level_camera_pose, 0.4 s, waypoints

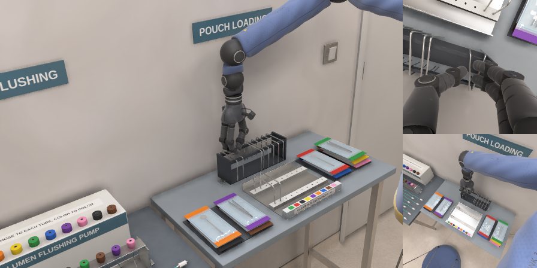R 81 725 1363, 1 100 -2, -67 -1 -74, 9, tips 0 -16 177, 15 15 178, -15 15 178. Base. Camera 859, -3 44 90, 100 6 0
R520681591501600498433499426009t500500500i500500500m500500500 B500500500

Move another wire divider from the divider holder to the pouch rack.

R518681595501600499435500424009
